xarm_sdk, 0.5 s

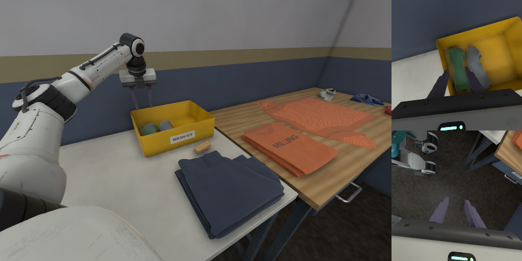R 359 -324 222, 15 10 -98, 99 -1 15, 50. L 442 678 202, 15 31 -94, 90 -43 0, 50. Base. Head 43 31. Camera 136 61 457, 62 58 -52, 68 -73 0
right.set_servo_cartesian([359.3, -324.1, 221.8, 171.3, -5.7, 90.4])
right.set_gripper_position(332)
left.set_servo_cartesian([442.3, 678.2, 202.0, 179.8, -20.1, 64.4])
left.set_gripper_position(334)
base.move(0.0, 0.0, 0.0)
head.move(43.0, 31.4)

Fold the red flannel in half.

right.set_servo_cartesian([359.6, -324.0, 221.8, 171.3, -5.7, 90.4])
left.set_servo_cartesian([442.5, 678.2, 201.9, 179.9, -20.0, 64.5])
base.move(-0.7, 0.0, 2.3)
head.move(42.9, 31.4)
